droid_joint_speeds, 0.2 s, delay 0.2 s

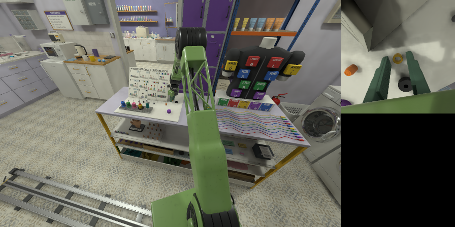R joints 8 44 93 9 37 -52, 940 -99 859, 12 8 -99, 60 -80 0, 30. Torso joints 564. Base. Head -16 40. Camera 22 172 1495, 74 -21 -64, -27 -96 0

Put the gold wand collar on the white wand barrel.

[0.00, -0.01, 0.00, 0.00, 0.00, 0.00, 0.87, 0.000, 0.000, 0.000, 0.00, 0.00, 0.00]
